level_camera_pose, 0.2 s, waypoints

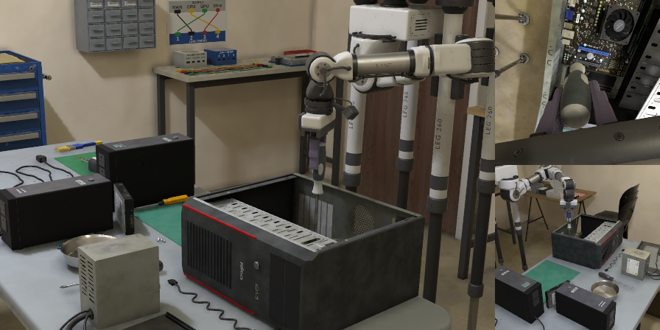R 170 474 1658, 0 100 2, -41 2 -91, 31. Base. Camera 731, 0 28 96, 100 -1 0
R543619664500600502459502409031 B500500500

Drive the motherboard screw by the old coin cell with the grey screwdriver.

R542620665500600502459502409022
